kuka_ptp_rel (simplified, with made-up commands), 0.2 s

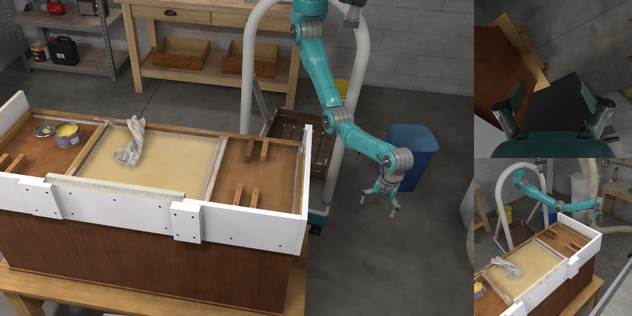R joints -33 58 55 -2 -113 48, 954 422 937, 1 -3 -100, 27 96 -3, 96. Camera 2028 219 2016, -72 -22 -66, -31 95 2

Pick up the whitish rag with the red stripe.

PTP_REL {A1 1.98, A2 4.95, A3 -5.28, A4 -0.31, A5 0.85, A6 5.07}
